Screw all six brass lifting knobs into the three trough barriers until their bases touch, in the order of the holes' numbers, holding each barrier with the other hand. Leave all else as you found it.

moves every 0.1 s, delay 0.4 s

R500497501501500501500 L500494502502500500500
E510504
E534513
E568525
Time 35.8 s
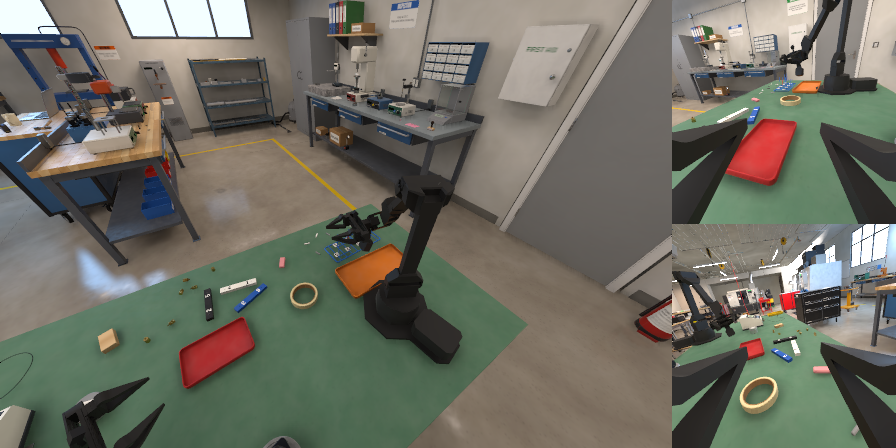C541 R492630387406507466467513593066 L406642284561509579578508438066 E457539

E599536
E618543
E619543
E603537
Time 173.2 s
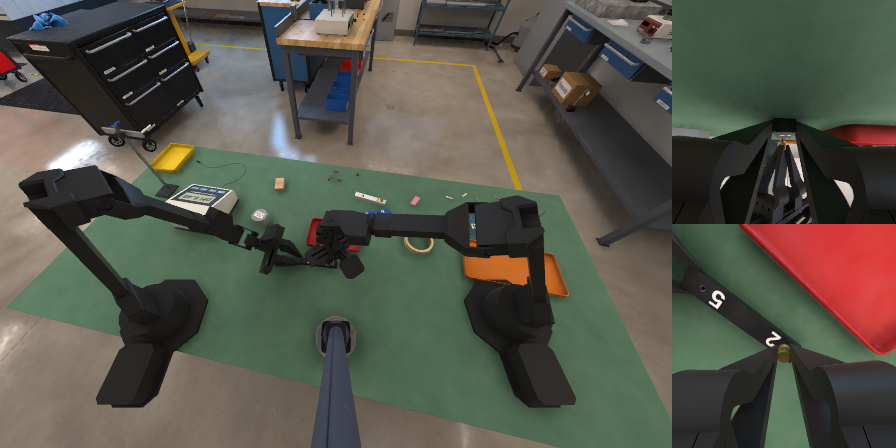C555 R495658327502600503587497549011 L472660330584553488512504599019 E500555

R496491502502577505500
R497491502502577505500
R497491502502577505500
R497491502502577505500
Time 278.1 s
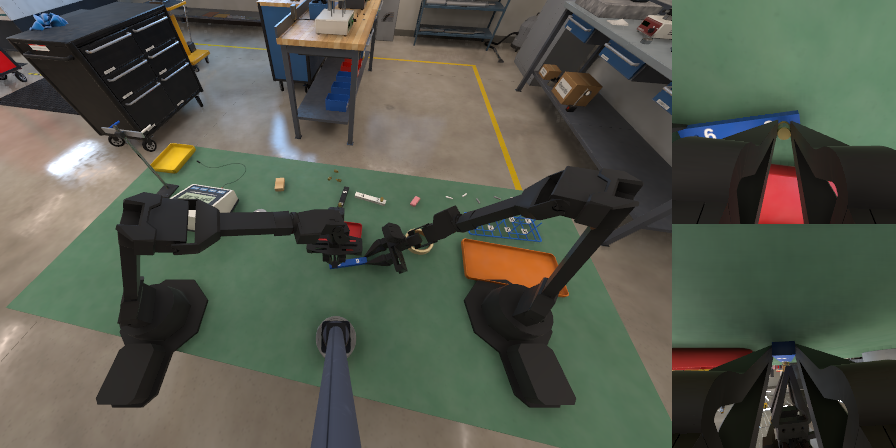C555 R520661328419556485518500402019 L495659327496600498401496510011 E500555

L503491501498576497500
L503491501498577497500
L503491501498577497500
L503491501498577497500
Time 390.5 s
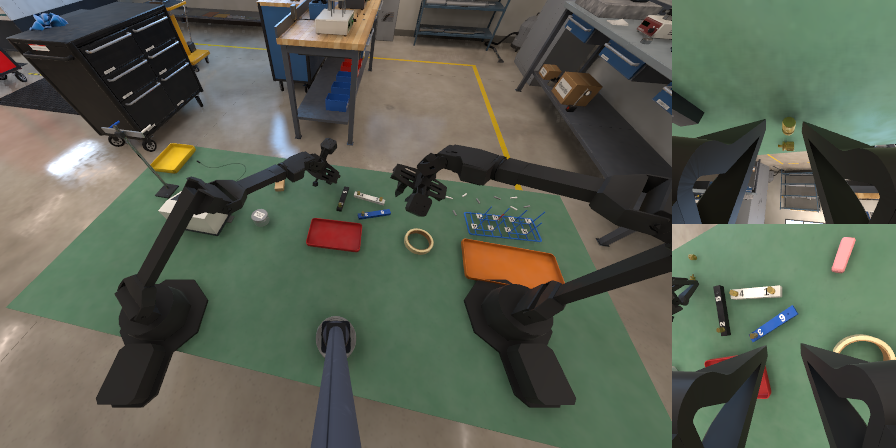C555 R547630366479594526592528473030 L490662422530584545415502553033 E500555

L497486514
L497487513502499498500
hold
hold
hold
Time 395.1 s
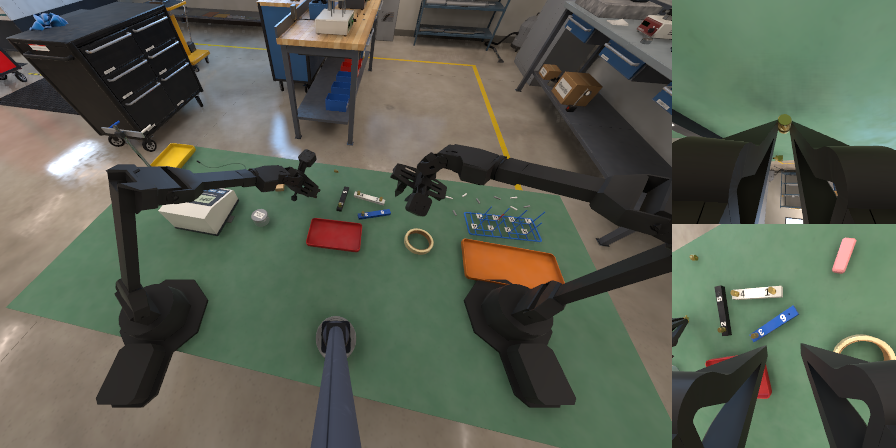C555 R547629366479594526592528473030 L473661402531584545415502553011 E500555

L503491506
L503491506502500498510
L503491506502500498505
hold
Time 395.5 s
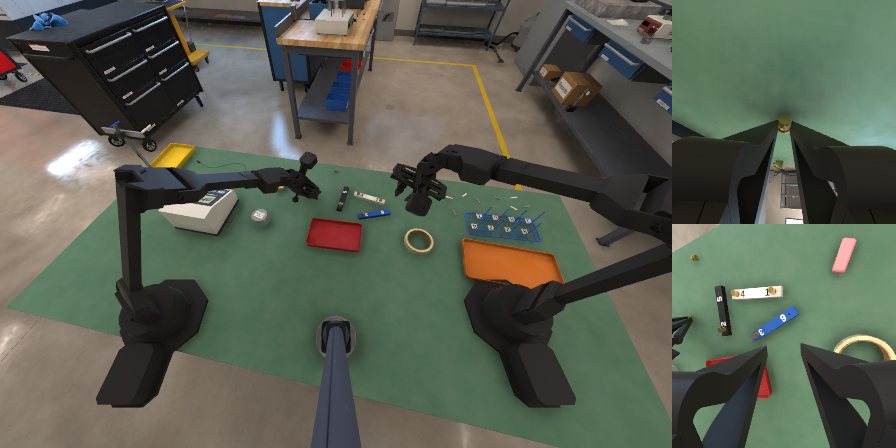C555 R547629366479594526592528473030 L474662403531583546415502553011 E500555

hold
hold
hold
hold
L503489507503500498504
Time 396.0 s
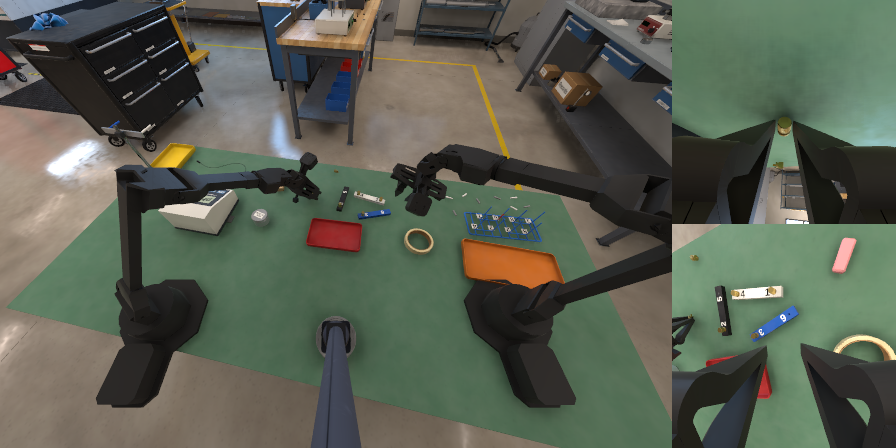C555 R547629366479594526592528473030 L474663403531584545415503553016 E500555

hold
L503489507503500498510
hold
hold
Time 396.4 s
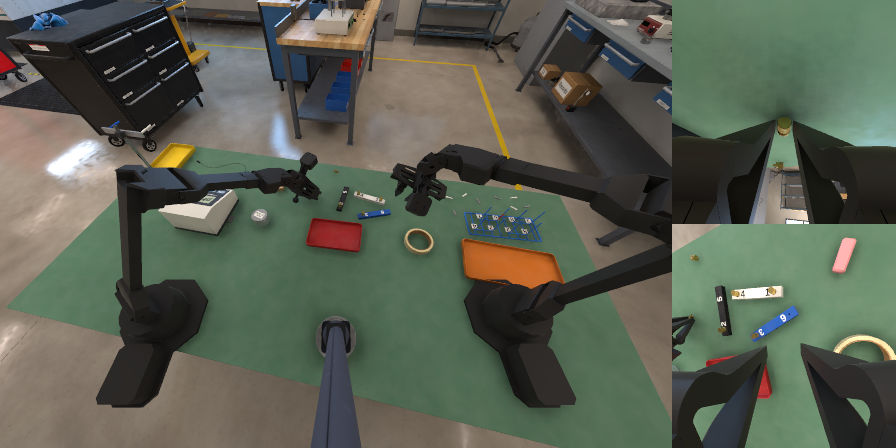C555 R547629366479594526592528473030 L474663403531584545415503553016 E500555

L502488506
L502483504502499498507
L501473501
L501460499503501498500
L503446499505505499500
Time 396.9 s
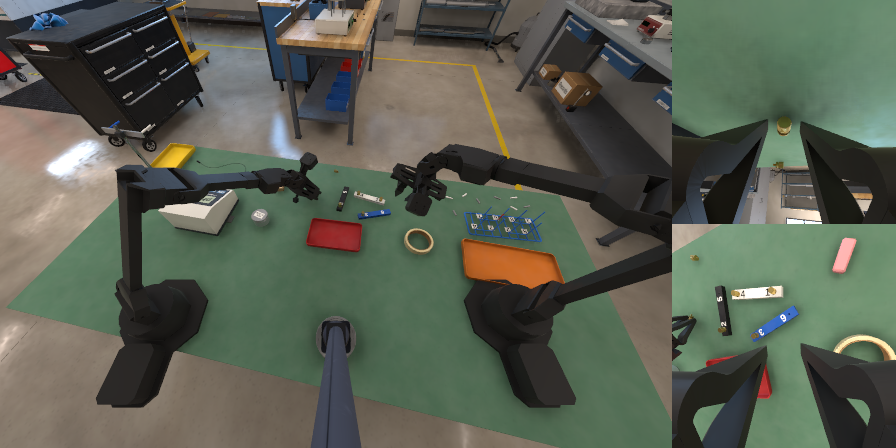C555 R547629366479594526592528473030 L474663403531583546415502553029 E500555

L504444502507513504500
L502459504508524513500
L502469508509535520500
L503474511510545525500
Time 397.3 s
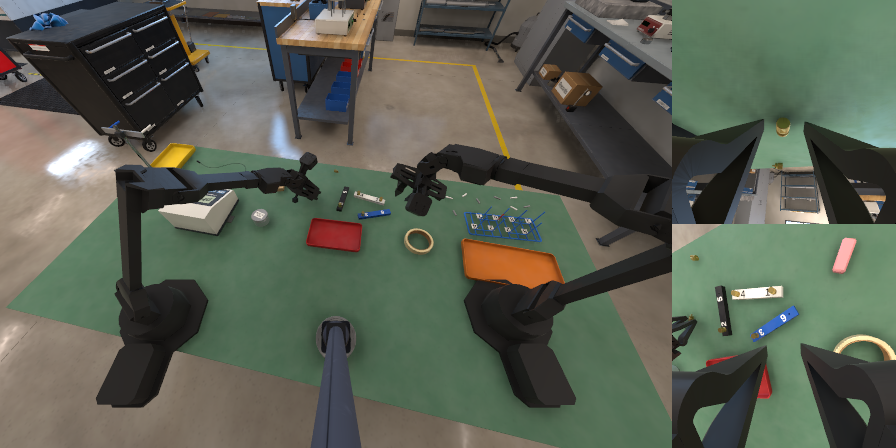C555 R547629366479594526592528473030 L473662403530584545415502553036 E500555

L503478513510551527500
L503483513509555528500
L503484511508557527500
L503485509507558526500
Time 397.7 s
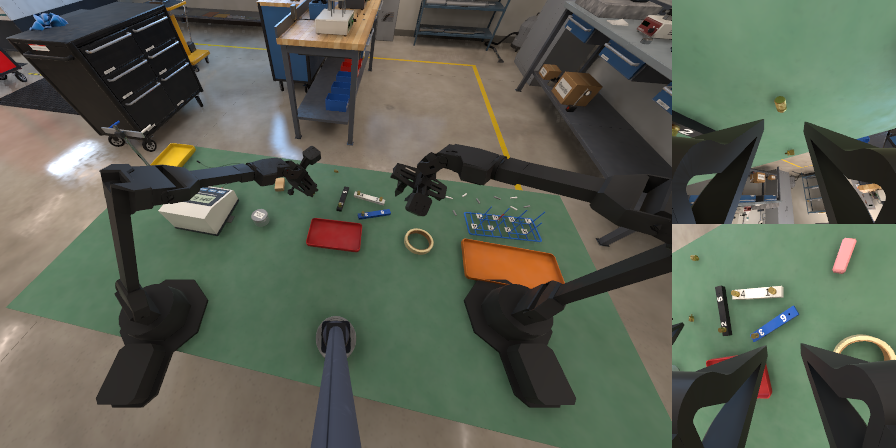C555 R547629366479594527592528473030 L473654402528586542431488571036 E500555

L502486508506559524500
L502486506505560522500
L501487505504561520497
L500488504502561518500
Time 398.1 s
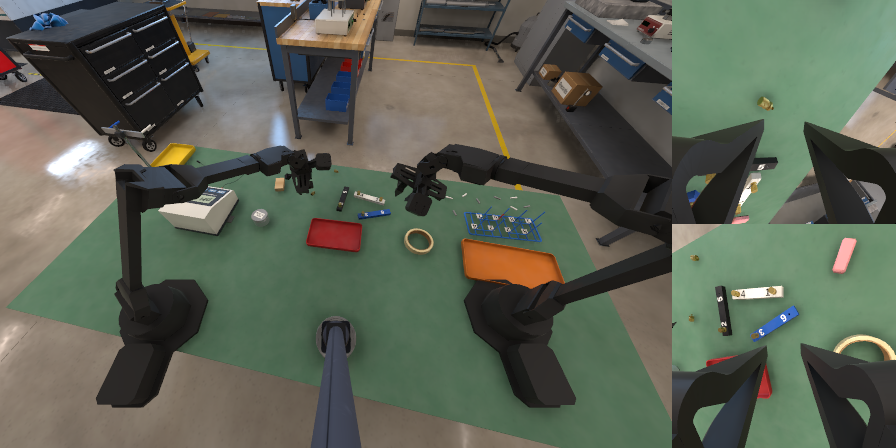C555 R547629366479594527592528473030 L473651404522591534493467594036 E500555

L500489503501562516500
L499490501500563514500
L498490500500562511500
L498491499499560509500
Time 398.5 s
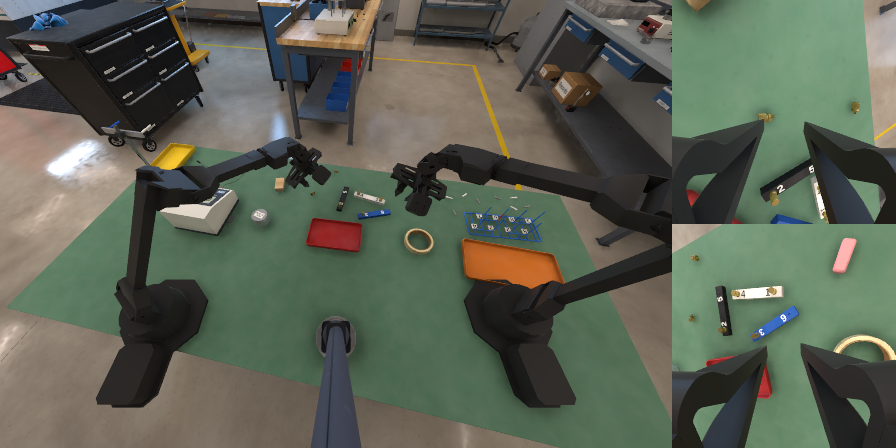C555 R547629366479594527592528473030 L474651405516596524564472572035 E500555

L498491499499552507500
L498490500500540504500
L499490501500526501500
hold
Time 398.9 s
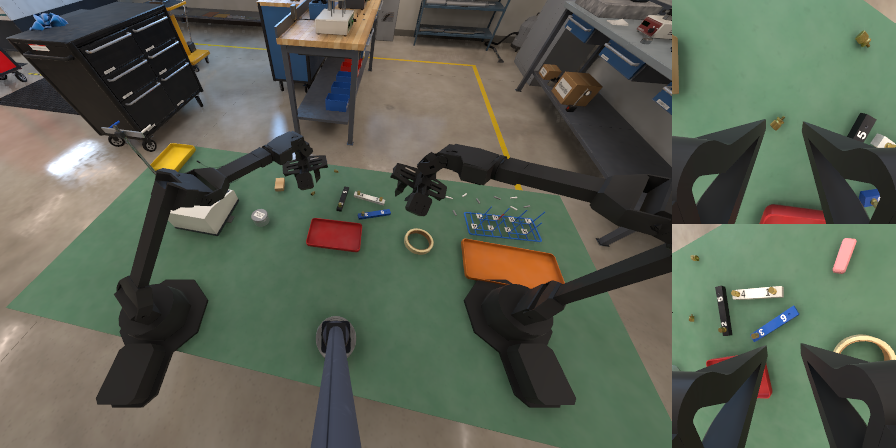C555 R547629366479594527592528473030 L473651404511599513599488510033 E500555

hold
hold
hold
L504495502502501499497
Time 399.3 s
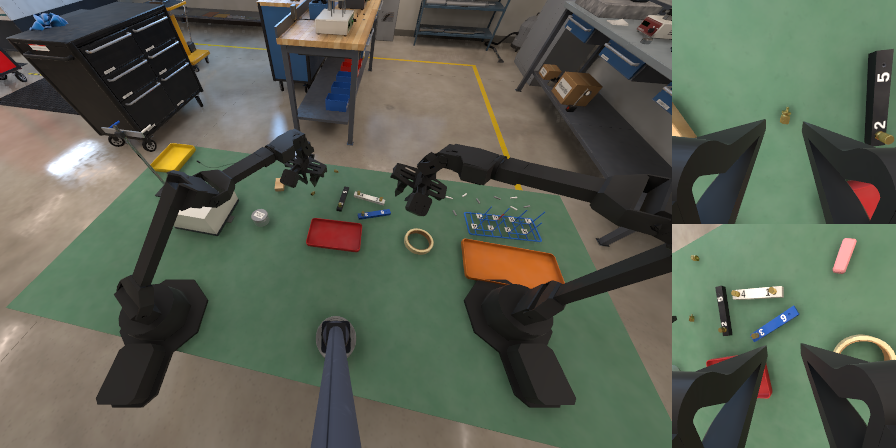C555 R547629366479594527592528473030 L472652402507600505591495460033 E500555

L506502500503502499492
L508509501
L509515501503502499497
L508517501
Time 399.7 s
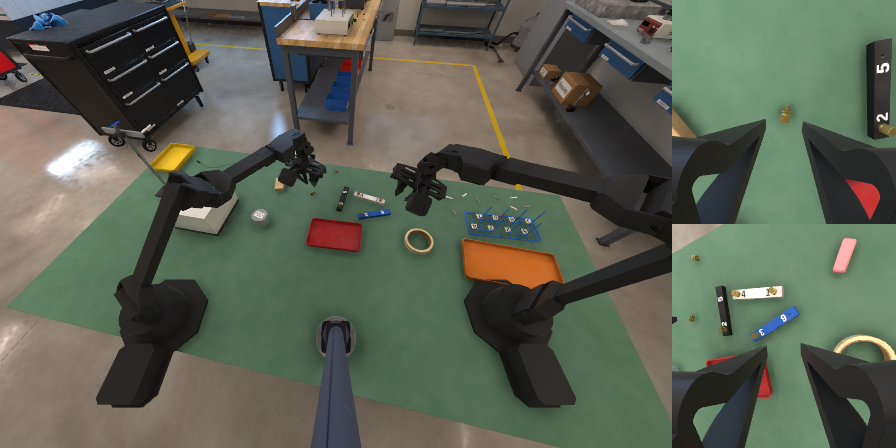C555 R547629366479594527592528473030 L472652402507600504590495456033 E500555

L507515501
L505509501502501499500
L505505501
hold
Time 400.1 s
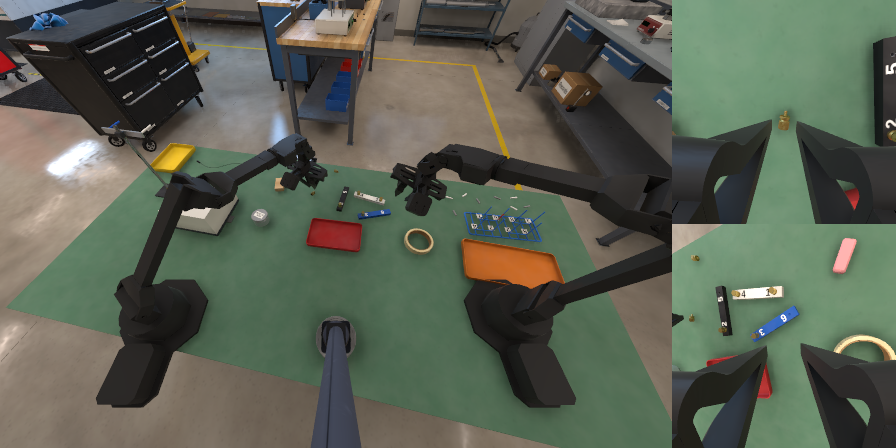C555 R547629366479594527592528473030 L474657402507600505589496455022 E500555

hold
hold
hold
L503491504502501498500
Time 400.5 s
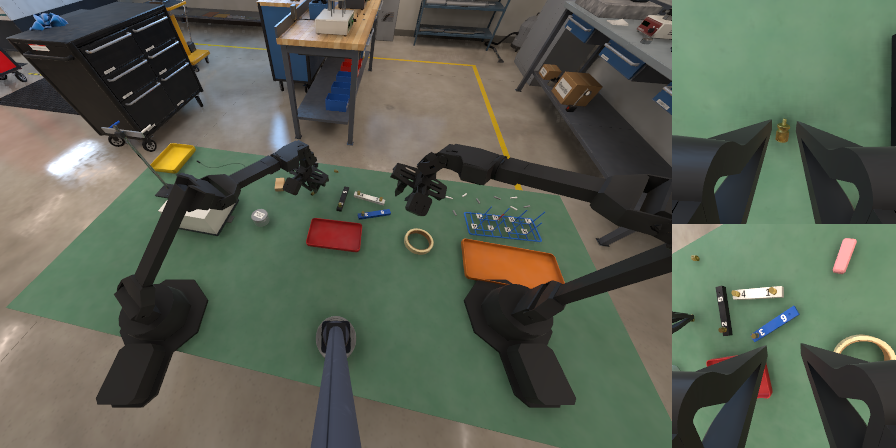C555 R547629366479594527592528473030 L474662403507600505589496455022 E500555

L503490507503500498500
L503491507
L503491507
hold
L503490506
hold
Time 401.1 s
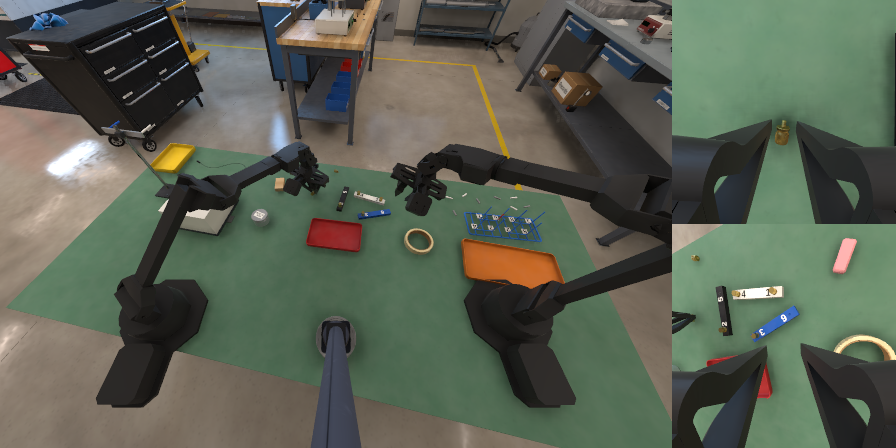C555 R547629366479594527592528473030 L474663403507600505589496455022 E500555

hold
L503489506503500498478
hold
hold
L503489505
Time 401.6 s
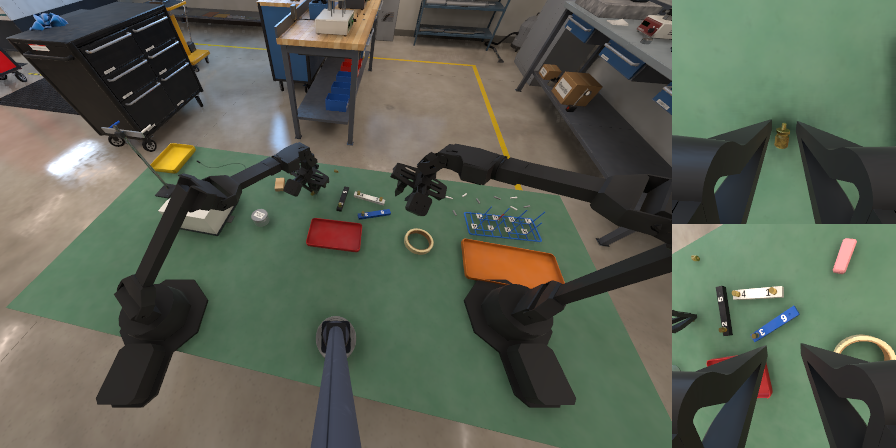C555 R547629366479594527592528473030 L475663403508600506589496455022 E500555

hold
hold
R492489501501499504500
R486489501500499506500 L502489504502500498511
R476484501500499509500
